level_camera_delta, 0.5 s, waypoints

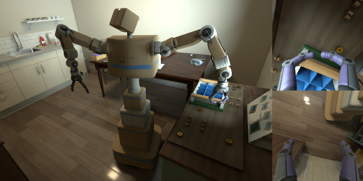R -494 565 1036, 0 100 0, 96 0 -29, 126, tips 0 -74 146, 0 74 147. L 534 616 843, 1 100 1, -100 1 2, 15, tips 0 16 130, 0 -15 131. Base. Camera 713, -3 49 87, 100 6 0

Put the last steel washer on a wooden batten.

R501500500500500500500 L494525492499500500499t500500500i500500500 B501500500
